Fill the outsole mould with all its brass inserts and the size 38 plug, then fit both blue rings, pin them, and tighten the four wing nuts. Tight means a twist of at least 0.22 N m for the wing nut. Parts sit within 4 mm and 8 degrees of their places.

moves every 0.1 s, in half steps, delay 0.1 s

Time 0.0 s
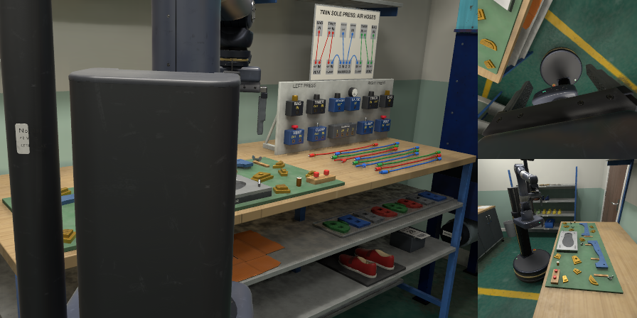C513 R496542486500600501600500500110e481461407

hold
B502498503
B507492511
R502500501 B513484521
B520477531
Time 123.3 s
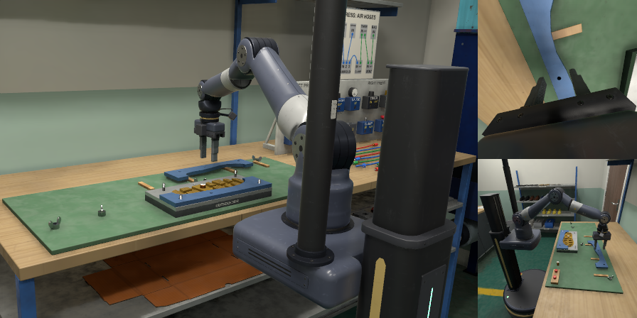C513 R478597647500600501566500425049e512507576

R501520498
R501506498
hold
R501500498
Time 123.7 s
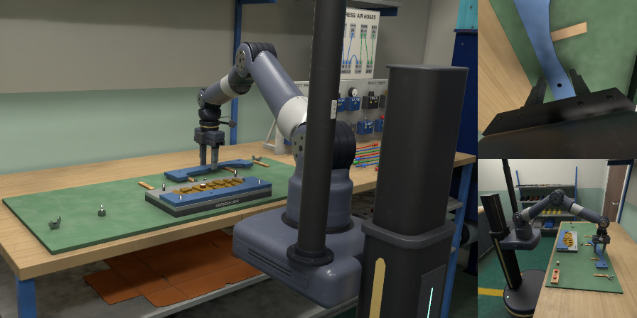C513 R478603647500600501566500425049e511510577

R501498498500500500480
hold
hold
hold
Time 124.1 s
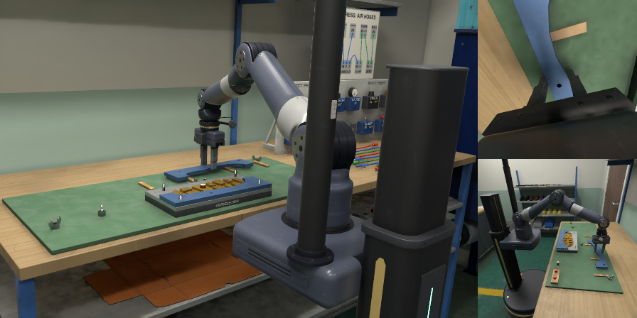C513 R478603647500600501566500425042e511510577

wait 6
R501478498
R501456498
R501432496
R500420493
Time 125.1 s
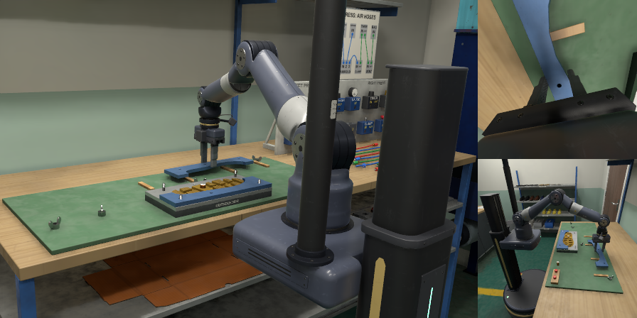C513 R478599647500600501566500425042e512508576

R500434486
R500462476
R499484463499502502500
R498490450
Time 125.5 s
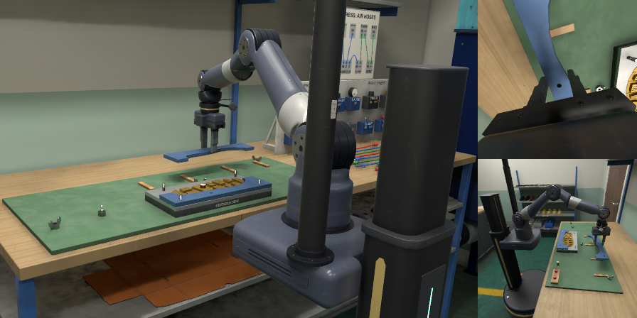C513 R478587644500600501566501425042e513501572

R497494437
R495494426
R497494416498502499500
R497494406
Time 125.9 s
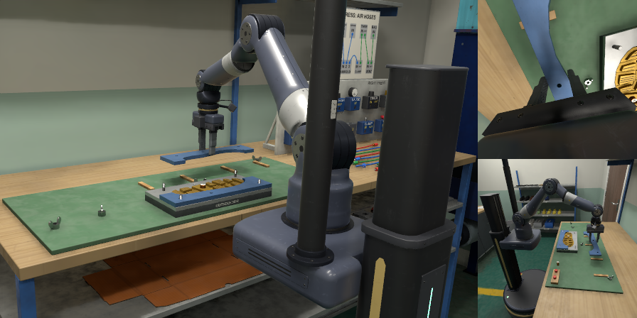C513 R477587631499600501565501424042e514492564

R495496402500502500500
R494496399
R495494405497502501500
R497494416
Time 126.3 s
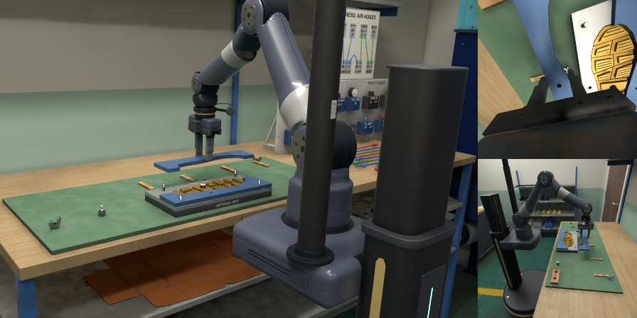C513 R475587610500600501564501423042e515481552

R496496427
R497496437500502500500
R498496450
R500496461
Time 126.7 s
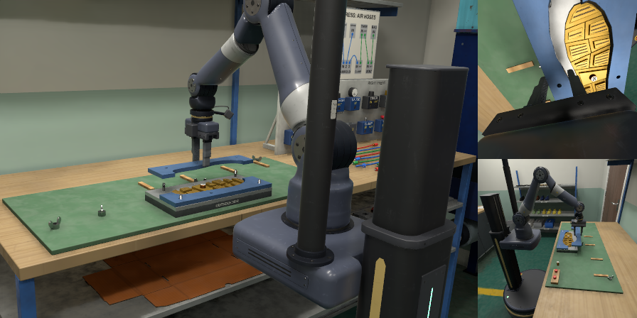C513 R474587594500600501562501422042e516475543

R500502476
R501510484
R501514491
R502514497
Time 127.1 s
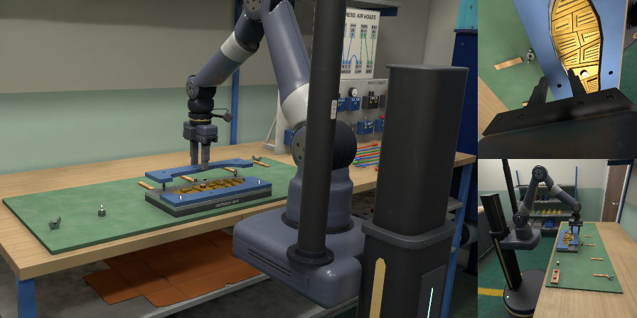C513 R474589588500600501562501422042e515474540

hold
hold
hold
R501498498
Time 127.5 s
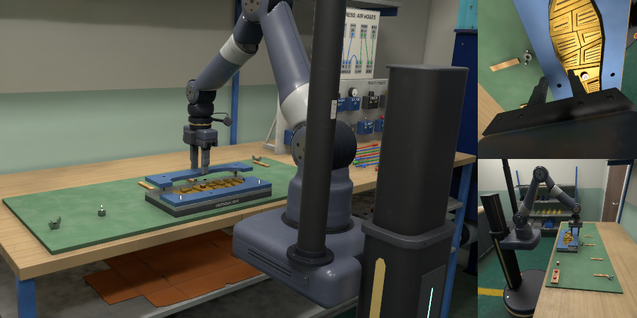C513 R474591588500600500562500422042e515475541

R501500498
R501504498
R502504501
R502506501
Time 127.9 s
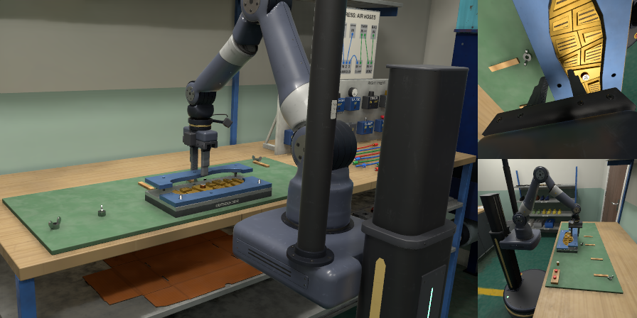C513 R474592588500600500562500422042e514475542

R503506499
R502508497
R501508498
R501508498
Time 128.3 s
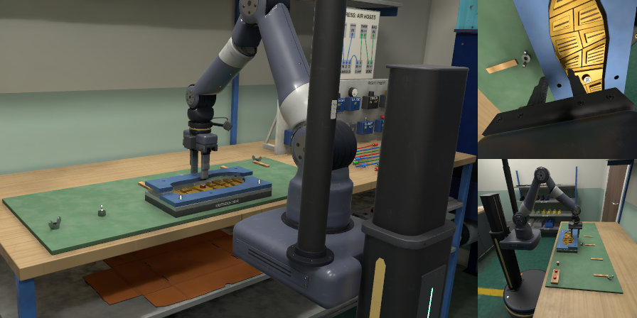C513 R474595588500600500562500422042e513476543

R503506499
R503506499
R503506499
R501504498
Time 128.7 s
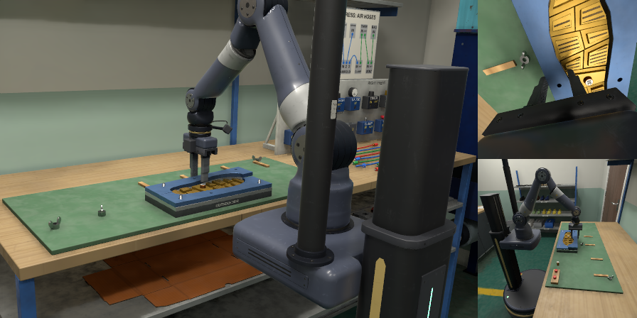C513 R474597588500600500562500422042e512477544

hold
hold
R501492498
R501478498
R501466498
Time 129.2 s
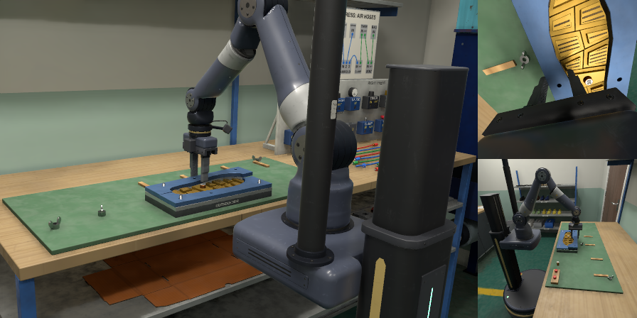C513 R474597588500600500562500422042e512477544

R503464499
R503476499
hold
hold
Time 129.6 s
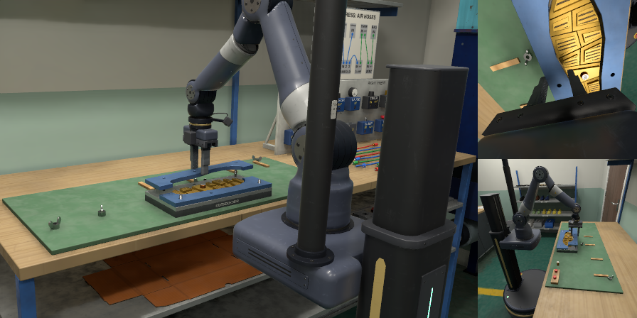C513 R474591588500600500562500422042e514475541

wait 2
R501498498
R500500500
R500502500499498502500
R501504498
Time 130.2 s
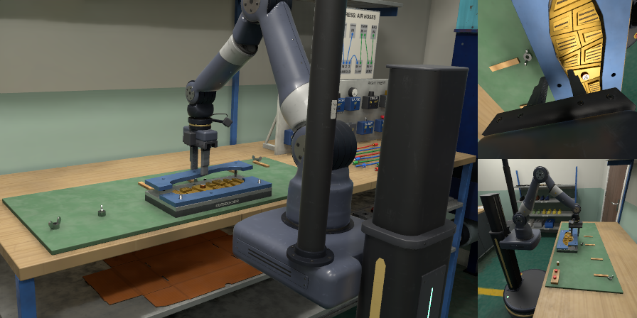C513 R473592588500600500562500422042e514475542

R503506499500500500500
R503508499
R501508498
R501506498
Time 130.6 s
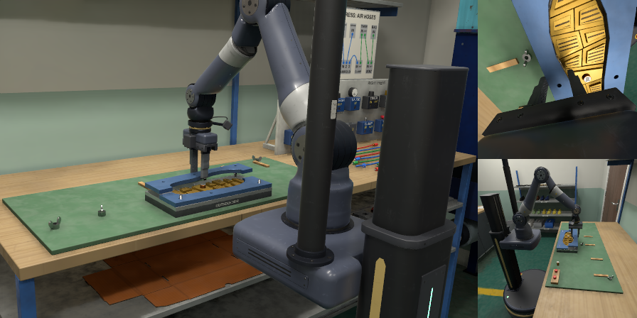C513 R473594588500600500563500422042e513476543

R503506499
R503506499
R501506498
R501506498
